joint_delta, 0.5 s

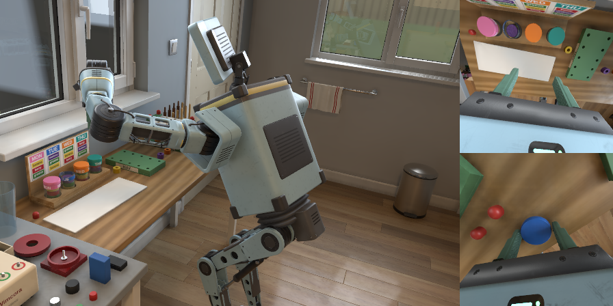R joints 132 58 -118 121 -96 70 -105, 435 -277 18, 0 0 -100, -22 -97 0, 63. L joints 143 62 -90 96 -78 109 -134, 495 387 273, 0 1 -100, 17 -99 -1, 70. Torso joints 339. Base. Camera -788 1291 832, 54 -75 -39, -78 -61 9

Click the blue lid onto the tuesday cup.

R515505511507516518497488 L500500500500500500500500
